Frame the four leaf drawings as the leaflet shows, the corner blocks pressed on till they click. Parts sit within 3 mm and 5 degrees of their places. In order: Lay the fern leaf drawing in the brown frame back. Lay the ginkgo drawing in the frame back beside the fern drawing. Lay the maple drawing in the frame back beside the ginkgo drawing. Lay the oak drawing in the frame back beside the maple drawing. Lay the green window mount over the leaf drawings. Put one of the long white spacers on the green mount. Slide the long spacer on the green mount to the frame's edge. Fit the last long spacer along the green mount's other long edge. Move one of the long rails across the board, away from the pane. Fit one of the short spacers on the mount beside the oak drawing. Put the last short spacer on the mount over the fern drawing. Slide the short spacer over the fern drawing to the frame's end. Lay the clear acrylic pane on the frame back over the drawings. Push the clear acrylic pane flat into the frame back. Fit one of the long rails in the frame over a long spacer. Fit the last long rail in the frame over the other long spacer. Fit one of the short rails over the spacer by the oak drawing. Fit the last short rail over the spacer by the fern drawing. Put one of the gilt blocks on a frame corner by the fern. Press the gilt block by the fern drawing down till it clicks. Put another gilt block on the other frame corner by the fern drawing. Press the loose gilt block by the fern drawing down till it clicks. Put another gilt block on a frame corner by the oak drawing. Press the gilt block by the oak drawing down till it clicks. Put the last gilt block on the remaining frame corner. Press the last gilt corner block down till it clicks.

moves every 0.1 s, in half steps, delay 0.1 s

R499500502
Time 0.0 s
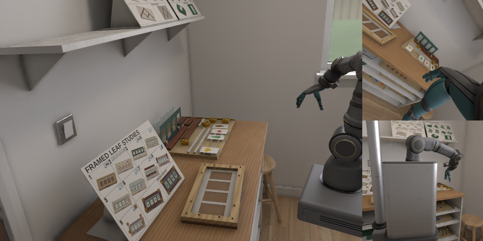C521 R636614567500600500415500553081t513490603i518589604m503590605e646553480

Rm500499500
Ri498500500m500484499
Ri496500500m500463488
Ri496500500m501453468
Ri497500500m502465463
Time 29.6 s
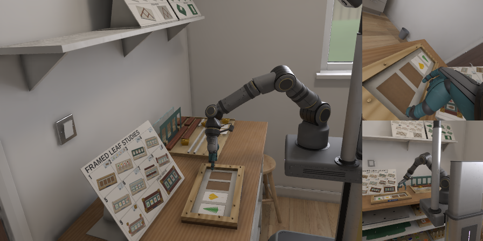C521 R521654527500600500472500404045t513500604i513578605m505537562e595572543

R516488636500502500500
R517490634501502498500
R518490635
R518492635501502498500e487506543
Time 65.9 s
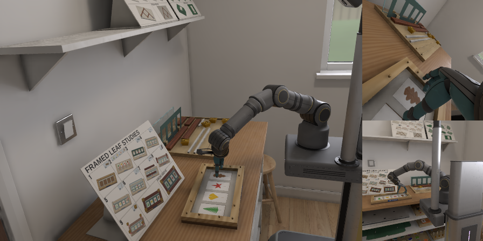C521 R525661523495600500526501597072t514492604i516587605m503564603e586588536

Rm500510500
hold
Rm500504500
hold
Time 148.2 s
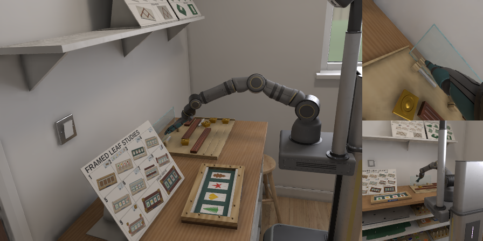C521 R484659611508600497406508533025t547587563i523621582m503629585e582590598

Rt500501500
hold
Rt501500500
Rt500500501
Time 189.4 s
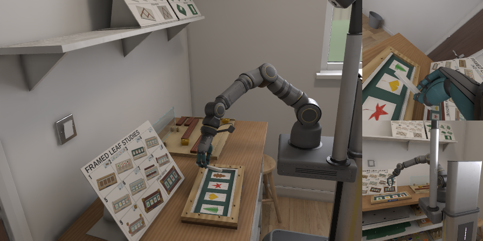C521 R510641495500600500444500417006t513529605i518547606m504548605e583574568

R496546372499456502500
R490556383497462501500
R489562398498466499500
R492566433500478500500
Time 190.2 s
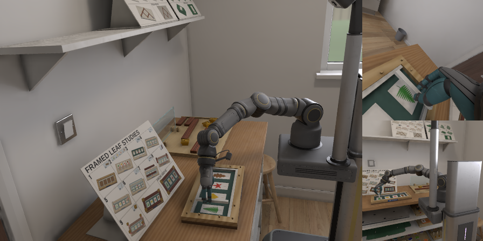C521 R509658468500600500474500404006t513529605i518547606m504548605e571599546

R501500503
hold
hold
hold
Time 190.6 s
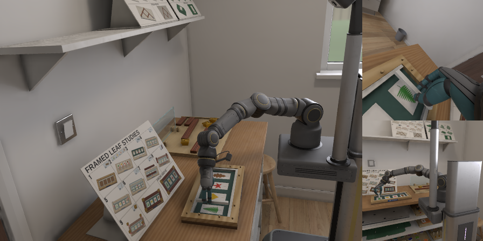C521 R509659467500600500474500403006t513529605i518547606m504548605e570600546

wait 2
R496504503503498511500
R494510504505498521500
R496516503505498521500
R499520502
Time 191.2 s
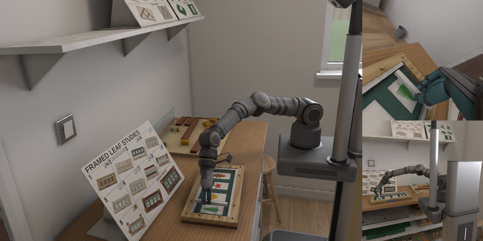C521 R508660468494600502475500403006t513529605i518547606m504548605e571599546

R501518503
R504512500
R509504500t500508497i499495498m500498499
R512500499
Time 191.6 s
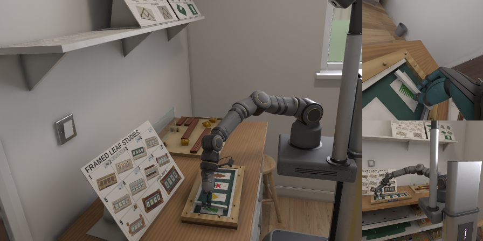C521 R508663468490599503475500403006t513529605i518547606m504548605e571598547

hold
hold
R499502502499500493500
R497508501496500487500
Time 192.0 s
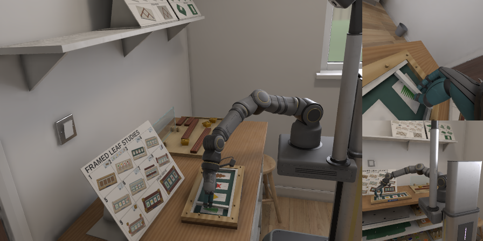C521 R510663467490599503475500403006t512529604i518547605m503548605e571597547

R496512503496500482500
R496512503494500481500
R498508504
hold
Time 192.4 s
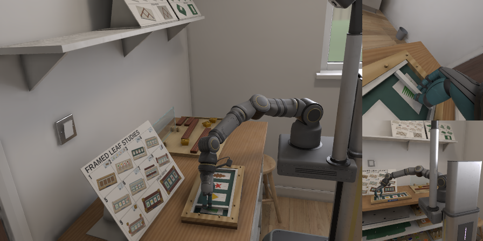C521 R509665467500600500475500403006t512529604i518547605m503548605e570602546

hold
hold
Rt501506499i500496499
Rt500502500i500499500m500499500
Rt500499500i500501500m500501500
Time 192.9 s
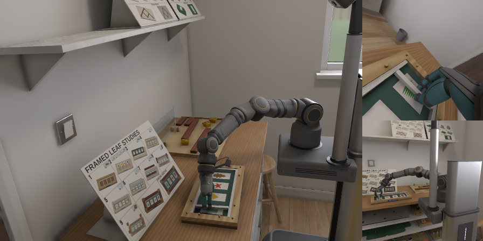C521 R509665467501600500475500403006t512529604i518547605m503548605e570604545

Ri500501500m500502500
Rt500498500i500502500m500502500
Rt500498500i500503500m500503500
Rt500496500i500504500m500504500
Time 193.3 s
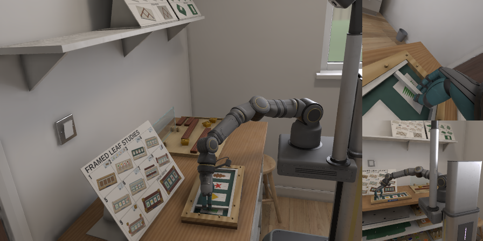C521 R509665467501600500475500403010t512527605i518549606m503550605e570604545

Rt501498500i500505500m500504500
hold
hold
hold
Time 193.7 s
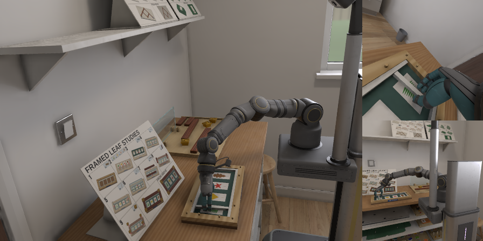C521 R509665467501600500475500403017t512524605i518554606m503554605e570604545

hold
R509486500
R516474499501502503500
R516470499
R511476505e501482516
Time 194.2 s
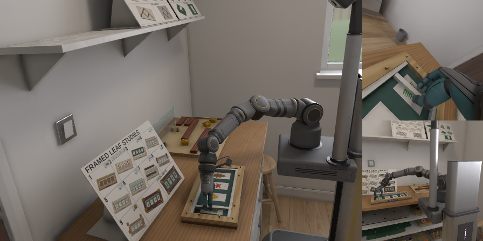C521 R510664467501600500475500403018t512524605i518554606m503554605e570602546

R510488521e497486528
R510496537e499480542
R513498549
R515500550
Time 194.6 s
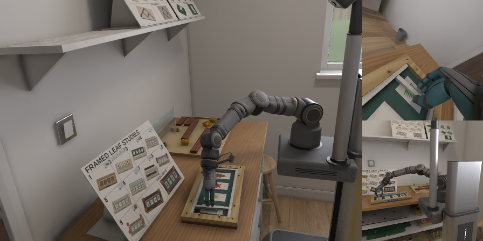C521 R512661470500600500474500403018t512524605i518554606m503554605e570598550

R510508537
R505516521
R501522507
R501522503
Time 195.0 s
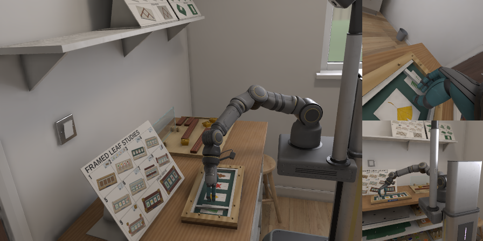C521 R514662476500600500474500403018t512524605i518554606m503554605e570595557

R500514500
R498506495
R497502485
R493500474
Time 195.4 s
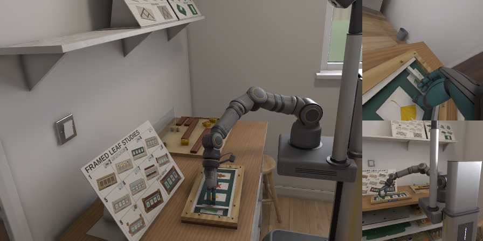C521 R514665476500600500474500403018t512524605i518554606m503554605e570596556

R491498469
R490498466
R490498466
R490498466
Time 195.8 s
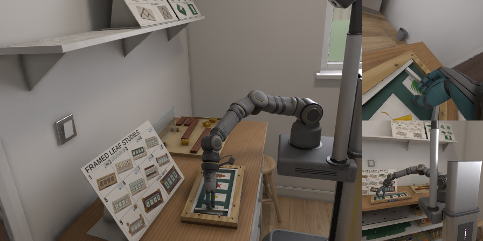C521 R513665471500600500474500403018t512524605i518554606m503554605e570599551

R492498471
R495498479
R496498487
R497498492
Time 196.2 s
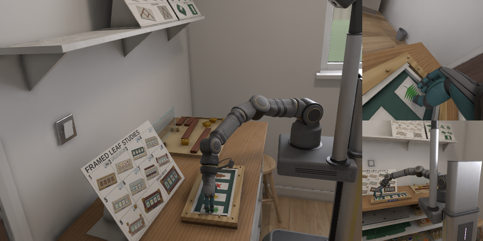C521 R511665465500600500474500403018t512524605i518554606m503554605e570603545

R498500495
R500500500
R503500508
R505498516m500503501
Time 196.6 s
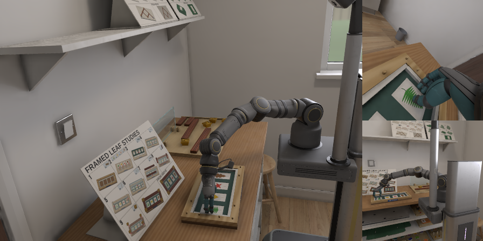C521 R511665464500600500474500403017t512524605i518554606m503552605e570604544

R505498516
hold
R500498504
Rm500499500
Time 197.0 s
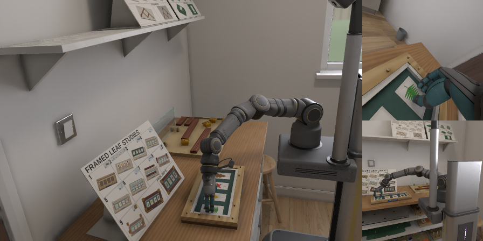C521 R511665466500600500474500403018t512524605i518554606m503555606e570602546

hold
R501498503
hold
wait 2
R499472506t500498500i500502500m500502500
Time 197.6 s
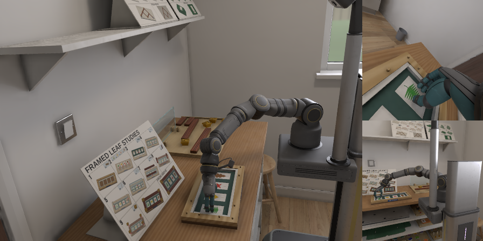C521 R511665466500600500474500403018t512524605i518554606m503554606e570602546

R496446516499504502500
R488428546496514503500
R476428578495524504500
R467434604494532504500
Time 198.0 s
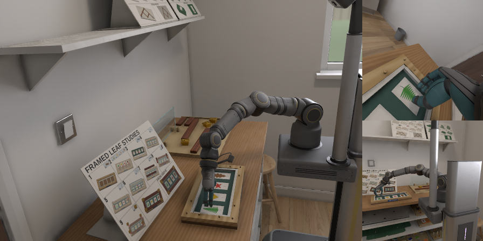C521 R511659468499600500472499404021t512522605i518556606m503556606e571597549

R463438616494534504500
R461442619493536505500
R461442619493536505500
R461442619493536505500
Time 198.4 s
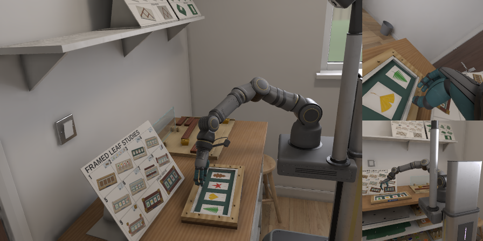C521 R504648486496600496454495411022t512522605i518556606m503556606e574586562

R461442619493536505500
R461442619495536506500
R460444621495536506500
R460448621495538506500
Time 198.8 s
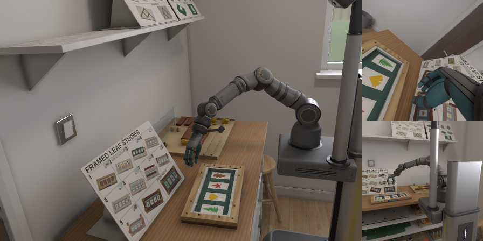C521 R498639506491599493437489423022t512522605i518556606m503556606e580578572

R461452624495538506500e533478541
R463456625495536506500e530482538
R462458627495536506500
R464462628495536506500
